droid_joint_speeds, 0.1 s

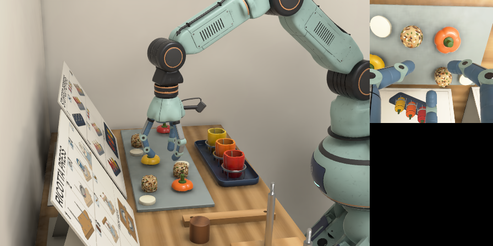R joints -27 35 74 -4 62 -43, 517 264 103, 0 0 -100, 31 95 0, 54, tips 0 -35 147, 30 17 146, -30 18 147. Torso joints 253. Camera 482 1495 616, -1 -94 -33, -100 0 2

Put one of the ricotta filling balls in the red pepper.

[-0.06, 0.43, -0.81, 0.00, 0.39, 0.03, 0.62, 0.000, 0.000, 0.000, 0.000, 0.000, 0.000, 0.000, 0.000, 0.000, 0.000]
